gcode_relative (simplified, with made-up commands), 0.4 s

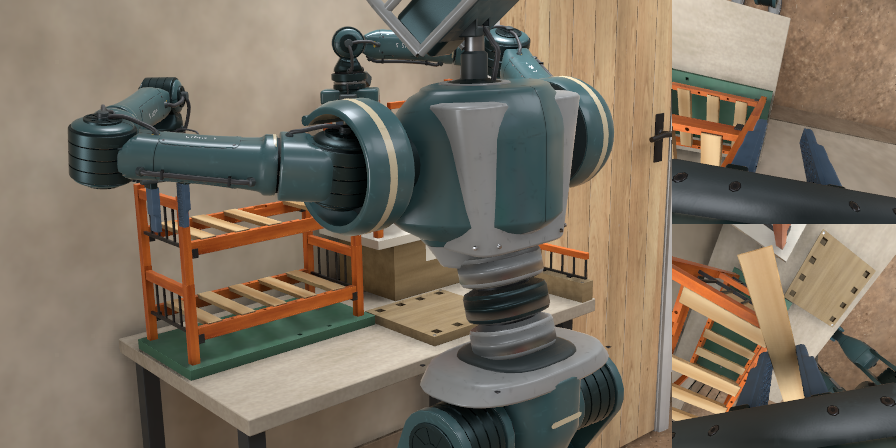R 493 -139 1146, -1 -1 -100, -71 -70 1, 29. L 449 286 1081, 1 1 -100, 0 100 1, 40. Base. Camera -863 927 1406, 78 -58 -23, -61 -79 -4

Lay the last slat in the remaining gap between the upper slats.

T1 G91 G1 X31.9 Y53.6 Z-16.0 A0.3 B-0.1 C16.5 S17.7
